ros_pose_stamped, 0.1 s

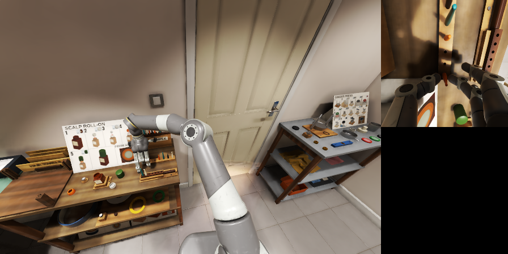R 587 406 46, -10 -2 -100, -99 -13 10, 16, tips 0 -21 176, 30 49 183, 0 19 178, -30 80 184. Base. Camera 27 150 721, 79 -7 -61, -8 -100 0
pose: {position: {x: 0.5869, y: 0.4057, z: 0.0461}, orientation: {x: 0.751, y: -0.659, z: -0.032, w: 0.038}}
gripper: {position: 0.0161}
thumb: {thumb_x: 0.0000, thumb_y: -0.0207, thumb_z: 0.1755}
index: {index_x: 0.0303, index_y: 0.0486, index_z: 0.1833}
middle: {middle_x: 0.0000, middle_y: 0.0187, middle_z: 0.1781}
ring: {ring_x: -0.0303, ring_y: 0.0797, ring_z: 0.1838}
base: {forward: 0.0000, left: 0.0000, turn_left: 0.000}

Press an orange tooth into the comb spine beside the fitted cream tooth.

pose: {position: {x: 0.5869, y: 0.4059, z: 0.0457}, orientation: {x: 0.751, y: -0.658, z: -0.031, w: 0.037}}
thumb: {thumb_x: 0.0000, thumb_y: -0.0212, thumb_z: 0.1752}
index: {index_x: 0.0303, index_y: 0.0484, index_z: 0.1832}
middle: {middle_x: 0.0000, middle_y: 0.0186, middle_z: 0.1781}
ring: {ring_x: -0.0303, ring_y: 0.0799, ring_z: 0.1836}
base: {forward: 0.0002, left: 0.0000, turn_left: 0.000}
